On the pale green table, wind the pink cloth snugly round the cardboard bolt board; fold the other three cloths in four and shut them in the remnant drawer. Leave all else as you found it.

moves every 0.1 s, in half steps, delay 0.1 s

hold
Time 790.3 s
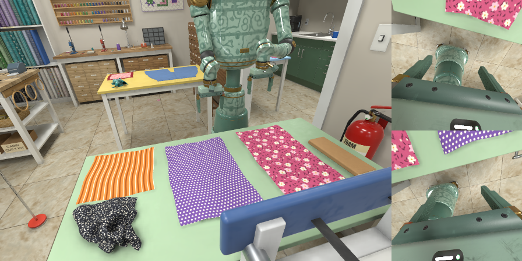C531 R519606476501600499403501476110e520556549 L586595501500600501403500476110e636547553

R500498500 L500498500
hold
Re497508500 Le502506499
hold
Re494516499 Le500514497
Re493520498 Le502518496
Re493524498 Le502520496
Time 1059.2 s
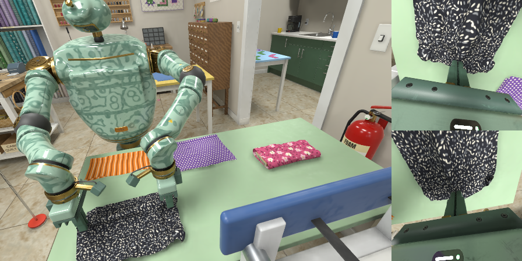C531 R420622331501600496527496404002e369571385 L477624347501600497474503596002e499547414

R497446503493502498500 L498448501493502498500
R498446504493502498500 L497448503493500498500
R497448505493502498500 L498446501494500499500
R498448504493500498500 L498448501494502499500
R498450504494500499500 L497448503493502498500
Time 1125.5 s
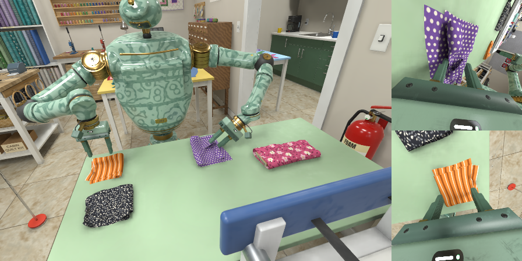C531 R405613401500600500403500476066e338573424 L517627428424562481440421485040e585554493

L524484506500500497500
L547468513502500493500
L544466513502500490500
L528470508504500489500
L514472504504502483500
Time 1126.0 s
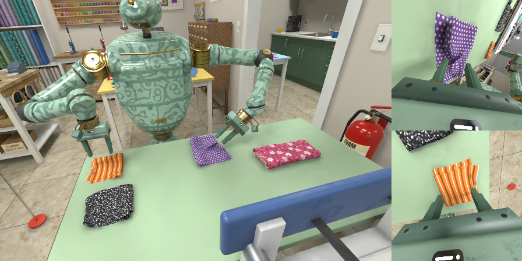C531 R405613401500600500403500476066e338573424 L525621430427566482436425484040e586551499

L507474502505502475500
L501476502507500471500
L496476501508498472500
L489478499507500474500
L483480498507500471500e499484464
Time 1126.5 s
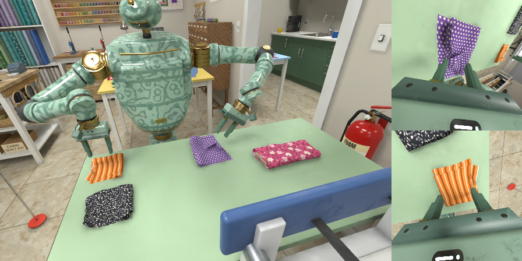C531 R405613401500600500403500476066e338573424 L526615430445583487420444480040e587547500

L473480496507500471500e495478444
L468482493507500474500e494482440
L478490495e493488457
L492496499502498496500e497494484
Le501504502
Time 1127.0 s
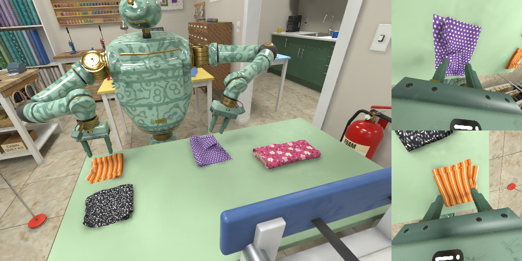C531 R405613401500600500403500476066e338573424 L520611429464593491410463478040e585542488

hold
hold
L473504502502492490460
L447510502507484481500
L442516502509480477500
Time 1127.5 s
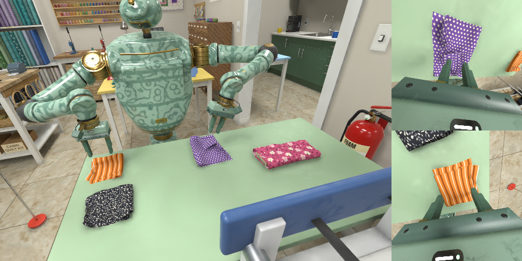C531 R405613401500600500403500476066e338573424 L516611429469595491409468473010e585543485

L446522501509478477500
L453526503508478478500
L459530503508480478500e445488405
L463538505509480480500
L465544505509478482500
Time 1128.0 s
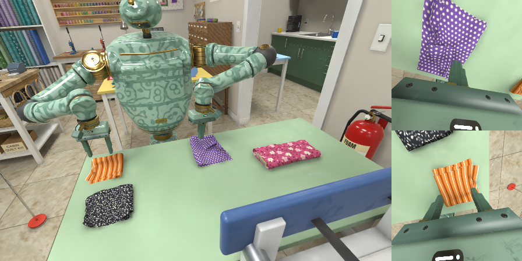C531 R405613401500600500403500476066e338573424 L502619429492600496412491454000e573540457

L474548506507480486500
L484546506507484489500
L493540504503490495500
L497532500502496499500
L500524500
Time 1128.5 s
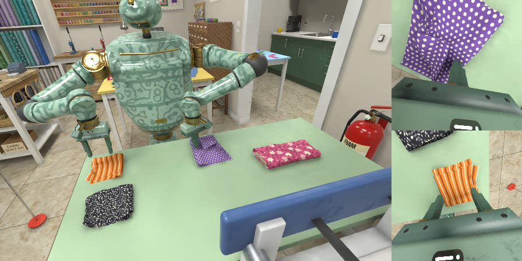C531 R405613401500600500403500476066e338573424 L497631430503600502419503441000e561545443

L500516500
L500508503
hold
hold
hold
L527500520500500500540
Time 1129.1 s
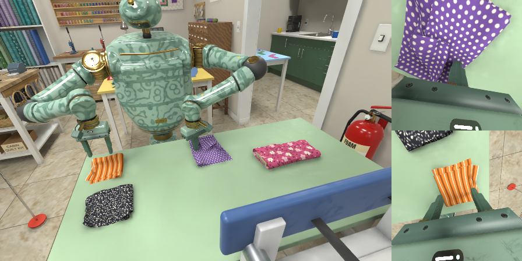C531 R405613401500600500403500476066e338573424 L497634430502600502419503441000e560548443

L551500536500500500540
L552500538500500500540
L539500528500500500540
L523500515502500499540
L511500507502500499535
